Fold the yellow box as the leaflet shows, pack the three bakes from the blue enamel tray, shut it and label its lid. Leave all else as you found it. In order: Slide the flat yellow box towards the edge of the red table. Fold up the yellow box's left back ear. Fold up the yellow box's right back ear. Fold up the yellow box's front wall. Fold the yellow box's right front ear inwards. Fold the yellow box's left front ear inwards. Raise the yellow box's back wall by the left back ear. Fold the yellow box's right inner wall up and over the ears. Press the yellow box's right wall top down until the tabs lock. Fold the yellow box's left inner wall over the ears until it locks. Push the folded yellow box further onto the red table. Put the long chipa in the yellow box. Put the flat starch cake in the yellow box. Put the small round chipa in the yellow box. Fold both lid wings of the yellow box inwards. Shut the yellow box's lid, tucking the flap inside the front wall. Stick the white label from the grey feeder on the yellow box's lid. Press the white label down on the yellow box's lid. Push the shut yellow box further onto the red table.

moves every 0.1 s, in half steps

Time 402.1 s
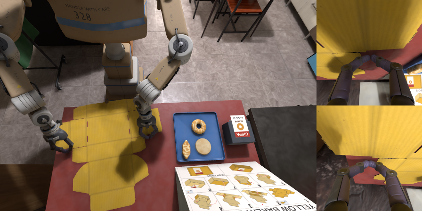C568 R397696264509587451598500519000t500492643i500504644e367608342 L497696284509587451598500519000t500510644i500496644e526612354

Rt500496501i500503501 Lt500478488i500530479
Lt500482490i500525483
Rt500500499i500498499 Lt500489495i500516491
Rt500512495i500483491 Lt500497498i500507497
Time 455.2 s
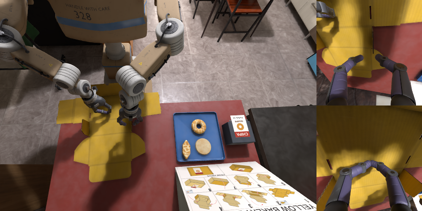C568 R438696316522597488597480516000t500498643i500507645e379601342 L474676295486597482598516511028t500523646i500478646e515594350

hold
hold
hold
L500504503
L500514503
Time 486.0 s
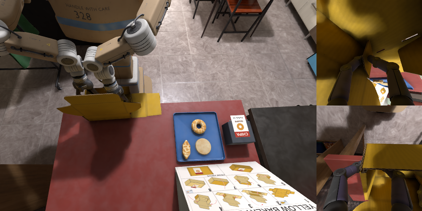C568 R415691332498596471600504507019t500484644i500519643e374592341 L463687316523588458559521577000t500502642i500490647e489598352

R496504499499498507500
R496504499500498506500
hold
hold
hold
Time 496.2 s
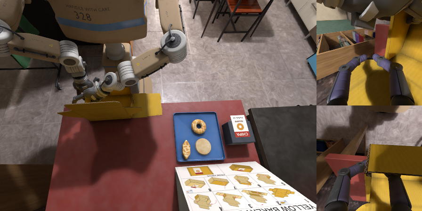C568 R414692332496596471599506508003t500492644i500512644e376593342 L416664313420555476555583506011t500515647i500488647e520605351

Lt500498499
hold
hold
R499498501
R497498503
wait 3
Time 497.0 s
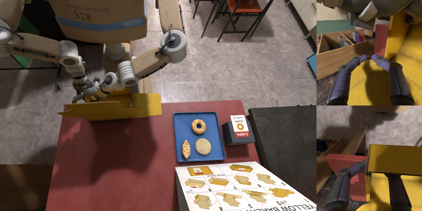C568 R414692332496596471599506508003t500492644i500512644e376593341 L416664313420555477555583506009t500513646i500488647e520605351

R500498500 L514496508501500501500t500501500i500499500
R501498499500500503500t500519490 L533492515504498504500t500502500i500497500
R503498494t500518491i500471483 L555490524507494507500
R504496493500500503500t500514494i500478489 L574488531510494507500t500504500i500496500
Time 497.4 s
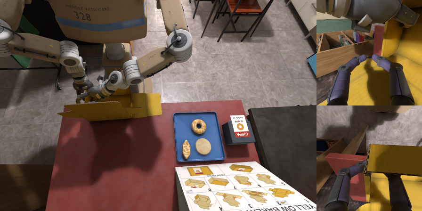C568 R414692331495596471599508508003t500492645i500511644e377593342 L422663315419554476553584510013t500515646i500486647e527606353

R506496491500500503500t500505498i500492497 L594486539513492510500
R506496489499498504500t500500499i500501500 L605484544514492511500t500505500i500495500e608496550
R504494490499498504500t500498499i500502500 L613484547516490513500e609494563
R504494490499500504500t500501499i500500499 L613486547517490514500t500505500i500495500e604496574
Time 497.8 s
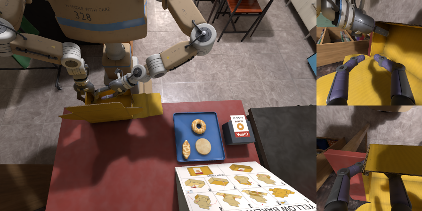C568 R415691328493595471599510509007t500489645i500513645e379592342 L444661324417550476546586522022t500520646i500481647e550605363

R504496490499500504500t500499500i500501500 L612496546520488517500t500503500e594504584
R504496487499498504500t500492500i500506500 L613508544524486521500t500505500i500495500e587510594
R503494489499498504500t500488501i500510502 L613520542530482524500t500503500e573516597
R501494487499500504500t500489501i500510502 L615528540533480527500t500505500i500495500e560514596
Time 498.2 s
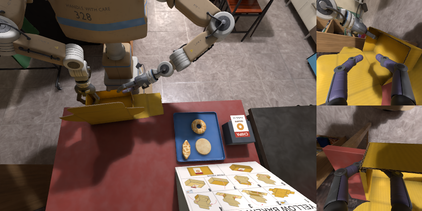C568 R416691326490595470599514509019t500482645i500518645e381592342 L467662333413543474530586541032t500525646i500476647e568607383

R501496487499500504500t500492501 L611534539534478528500e546510587
R503496489499498504500t500493501i500506501 L605536542537478531500t500505500i500495500
R503496489499498504500t500495500 L588540550540474534500
R503496489t500495500i500506500 L573544563547470538500t500505500i500495500
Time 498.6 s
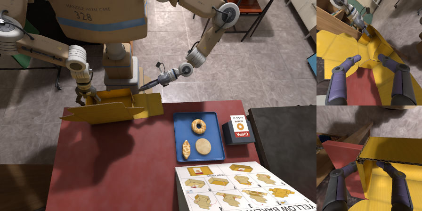C568 R417690322487594469598517510037t500473646i500526647e384592343 L490670341410531468502575566042t500530646i500471647e577609401

R501496490500500503500t500496500 L549548576551466542500t500503500
R501496490500500506500 L533556589557462545500t500504500i500495500
R503502494 L520558590557462548500t500503500
R503510500 L518564582556462546500t500505500i500495500
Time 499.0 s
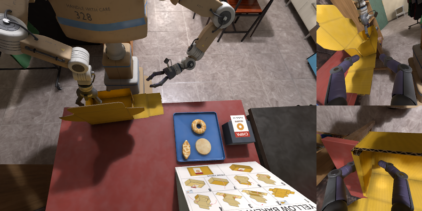C568 R418690320484594470597520510044t500469646i500530646e387593344 L498681358413518455464538585051t500534646i500467647e577616411

R501514501 L516580555547468538500
R501516501 L514596528537474531500t500505500i500495500
R503514503 L508584497524482521500i500496500
R503512503 L504562479514488511500t500504500i500495500
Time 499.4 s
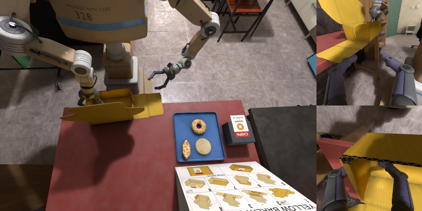C568 R419694320484594470597520510043t500469646i500529646e388595344 L502699364418512444444503583061t500539646i500462647e569634415

R500508503 L500532466507494504500
R497506503i500504502 L497510463t500503500i500497500e484514479
L497498469
Ri500507503 L498496479t500501500
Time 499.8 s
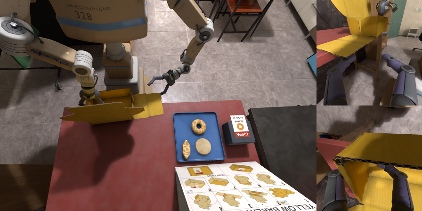C568 R420694320485594469598519510040t500469646i500526645e389596344 L502703357419512442442499581067t500543646i500459647e565639412

Ri500508503 L497498492
Ri500509504
Ri500510504
hold
Ri500511504
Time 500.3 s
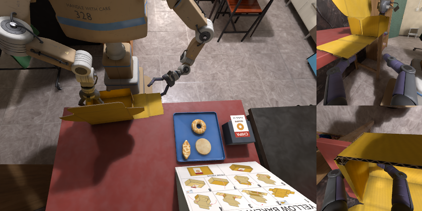C568 R420694320485594469598519510041t500469646i500526645e388596344 L502703356420512442441500581068t500543646i500458647e565639411

Ri500512503
Ri500513503
Ri500514503
Ri500515503 L497496500
Ri500516503 L496496499
hold
Ri500517503
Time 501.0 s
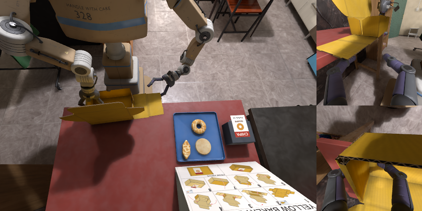C568 R419694320485594469598519510042t500469646i500527646e388596344 L502703356420512442441500581068t500543646i500458647e565639411

Ri500518503 L499496501
hold
Ri500519503 L499492501500498500500
L500482500499496499500
Ri500520503 L500466500500494497500
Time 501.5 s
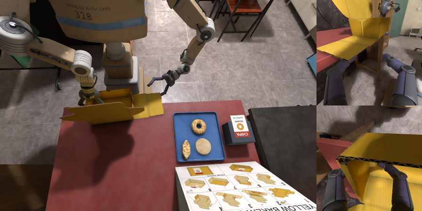C568 R419694320485594469598519510042t500469646i500528646e388595344 L502701356421513440440500580068t500543646i500458647e566638411

L500452500501492496500
Ri500521503 L497440497494496492500t500501500i500499500
Ri500522503 L487430493483510483500i500498500
L474426489473520476500t500502500i500497500
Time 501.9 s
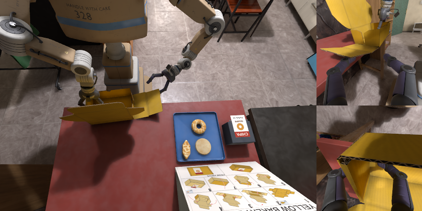C568 R419694320485594469598519510042t500469646i500528646e388595344 L501688354421516440441511580069t500544646i500458647e573627412

Ri500523503 L462428482469524475500t500501500
L452438475467526476500t500502500i500496499
L442448471466528478500t500501500
Ri500524503 L435462467466528478500t500502500i500496500
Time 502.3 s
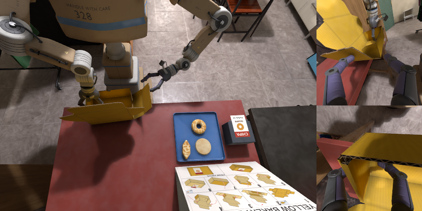C568 R419694320485594469598519510043t500469646i500528646e388595344 L492678350415517450458536583073t500545646i500455646e576619408

Ri500524502 L429474464464528476500i500497500e485498444
Ri500525502 L436484468469524478500i500497500
L449494478476518482500
Ri500525502 L465500488484512487500i500499500
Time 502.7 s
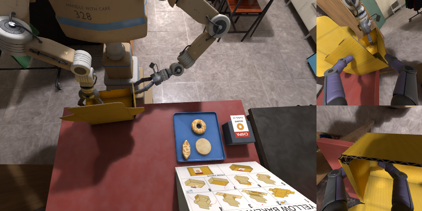C568 R419694320485594469598519510043t500469646i500529646e388595344 L478675343410520461480561577078t500546646i500451646e572619398

Ri500525502 L476500493490508493500
Ri500526502 L484498496494506494500i500501501
hold
Li500502501
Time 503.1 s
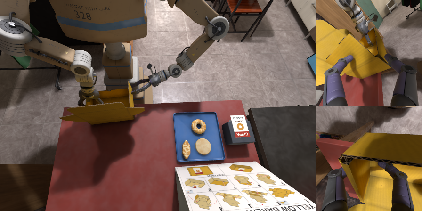C568 R419694320485594469598519510043t500469646i500529646e388595344 L476675343410522463485564575078t500546646i500452647e571620395

Ri500527502 L499498501500500500500i500502500
Li500503500
hold
Ri500528502 L497498503
hold
Li500502500
Ri500529501 L497498503i500503500
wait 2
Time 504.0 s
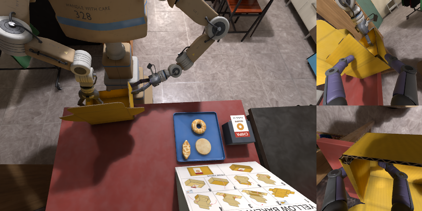C568 R419694320485594469598519510044t500469646i500530646e388595344 L476675343410521463485564575076t500546646i500454647e571620395

Ri500529501
hold
Ri500529501
L494498500501504493500i500501500
L490500499504508484500i500502500
Ri500530501 L486500494507512476500t500497500i500507500
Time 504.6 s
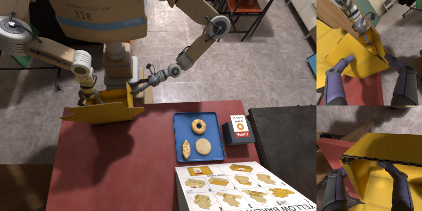C568 R419694320484594469598519510044t500469646i500530646e388595344 L475675343410528467492564577075t500546646i500455647e571618394

L484498493508514469500t500493499i500512499
L483496494507512456500t500499500i500499500
L483498497504508442500
L483500497500506435500i500494501e470444428
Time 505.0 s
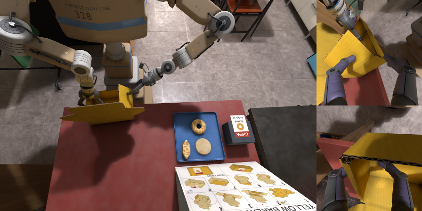C568 R419694320484594469598520510044t500469646i500530646e388595344 L473676342420554474514560579068t500544646i500458646e570610386

Ri500530501 L483500494497508435500t500502500i500494501e448442410
L483502494495510434500e420432393
L482504496495512436500t500502500i500495500e395430390
L480506494497514435500
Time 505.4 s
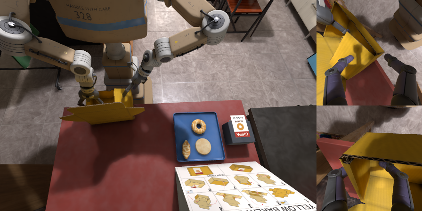C568 R419694320485594469598519510046t500469646i500531646e388595344 L471678340450583475544549575077t500546646i500452647e556597367

L482508493497516435500t500499500i500499500
L484512490497518441500t500494500i500508500
L486516492495522448500t500488499i500518499
Ri500528501 L489518492494524460500t500481497i500530496
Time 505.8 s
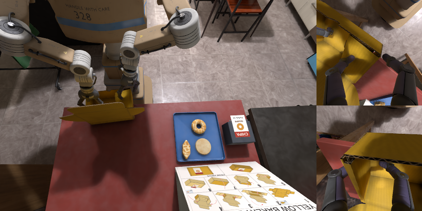C568 R419694320485594469598519510046t500469646i500532646e388595344 L468681338484596476570528566068t500541646i500456646e526587352

L493518493494522475500t500479496i500533494
L496516493494522483500t500505501i500497501
L497516492494522489500t500506502i500491502
Ri500527502 L497518492493524493500t500508502i500485503
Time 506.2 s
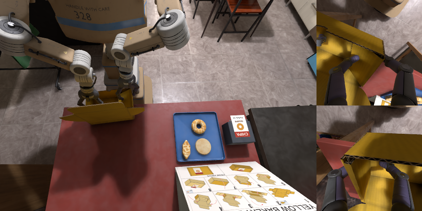C568 R419694320485594469598519510047t500469646i500532646e388595344 L467684336493596473584520550055t500537646i500465646e516587350

Ri500526502 L499518493493526496500t500500501i500494502
L501516493491530497500t500497500i500499501e504508499
L503516491491530497500t500495499i500498500
Ri500525502 L504516493494524494500t500499499i500501499
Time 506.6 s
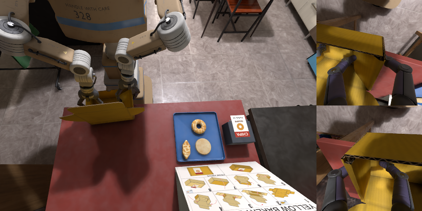C568 R419694320485594469598519510046t500469646i500532647e388595344 L467688333490595469593520530058t500534646i500459647e517589350

L504512496499516493500t500495499i500510499
L503508500501508490500i500511499
L504506501501504487500t500495499i500510499
Ri500525502 L506506503501502487500t500495500i500510499
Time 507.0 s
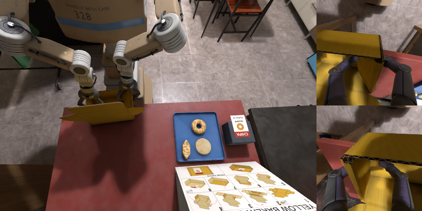C568 R419694320485594469598519510046t500469646i500532647e388595344 L468690333495595470596512524048t500530645i500465646e514590350

L506504503501502487500i500509499
L506504503501502487500t500496500i500509499
Ri500524502 L506502500501504490500t500496500i500509499
L507502501501504490500t500496500
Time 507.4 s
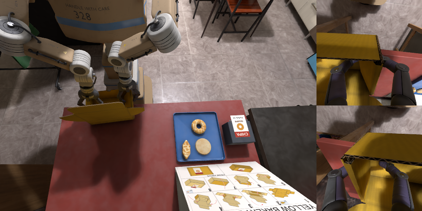C568 R419694320485594469598519510046t500469646i500532647e388595344 L469691333502596471597505522039t500525645i500470646e509590349

L506502503500502492500t500496500i500508499
L504500501501502493500t500496500i500508499
L504498501501504493500t500496499i500508498
Ri500523502 L504498501500504494500t500496499i500509498
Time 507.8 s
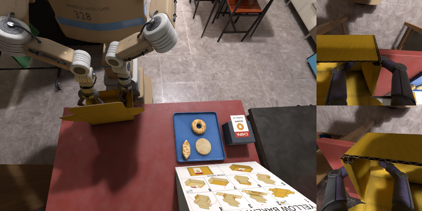C568 R419694320485594469598519510046t500469646i500532647e388595344 L470692333506596472598499520030t500521645i500474646e506590349

L504498501500502494500t500495499i500510498
L504496501501502496500t500495499i500510498
L504496501501504496500t500494499i500511498
L504496501500504494500t500493498i500512497
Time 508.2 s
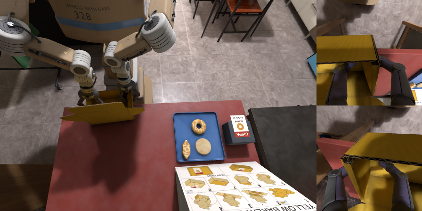C568 R419694320485594469598519510046t500469646i500532647e388595344 L471692333509596473598496517023t500517645i500477646e505590349

Ri500522502 L506498503500502494500t500493498i500514496
L504498501t500492497i500517495
Lt500491497i500518494
Li500519494
Ri500521502 Lt500490496i500520493
Lt500489496i500522493
Lt500489495i500523492
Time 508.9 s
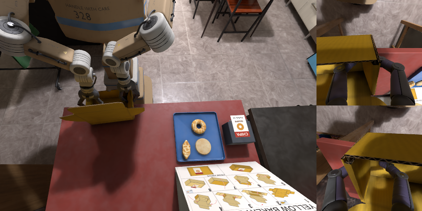C568 R419694320485594469598519510046t500469646i500532647e388595344 L471692333511596472598494517021t500516645i500478646e504590350

Lt500488495i500524491
hold
Ri500520502 Lt500486494i500526490
Lt500485493i500527489
Li500528488
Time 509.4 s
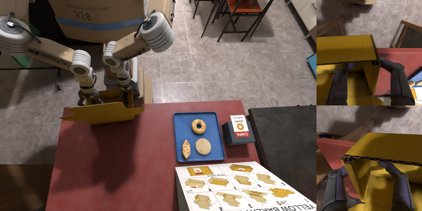C568 R419694320485594469598519510046t500469646i500532647e388595344 L471692333511596472598494517020t500516645i500478646e504590350

Lt500484493i500529488
Lt500483492i500529487
Ri500519502 Lt500481491i500529486
Lt500480491i500528486
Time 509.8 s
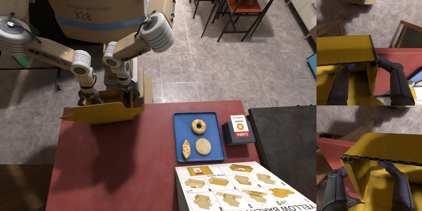C568 R419694320485594469598519510046t500469646i500531647e388595344 L472692333511596473598493517003t500511643i500491642e504590350

Lt500480491i500526487
Lt500480490i500520490
L496496501500502500500t500485493i500515493
Lt500496498i500505498
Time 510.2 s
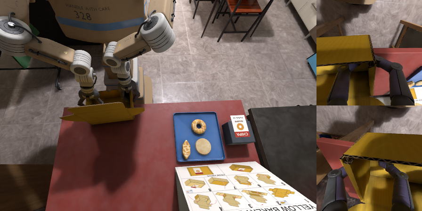C568 R419694320485594469598519510045t500469646i500531647e388595344 L472692333511596473598493517003t500511644i500491643e504590350

Ri500519502 Lt500502500i500499500
Lt500504500i500497500
L496496501t500504500i500496500
hold
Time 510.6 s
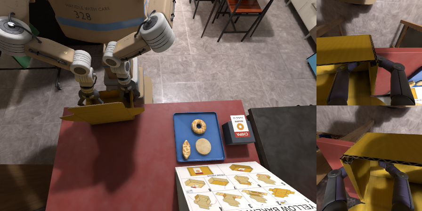C568 R419694320485594469598519510045t500469646i500531646e388595344 L471692333511596473598493516012t500516644i500488643e504590350

hold
Lt500501499
hold
hold
Lt500501503i500498504
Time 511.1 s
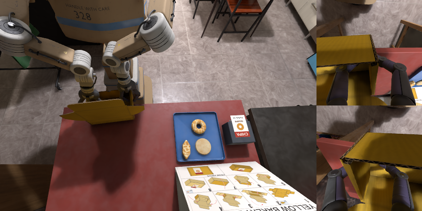C568 R419694320485594469598519510045t500469646i500531646e388595344 L471692333511596473598493516014t500517643i500486643e504590350

hold
Lt500500502i500499503
Lt500496500i500504500
Ri500518503 Lt500494500i500505500
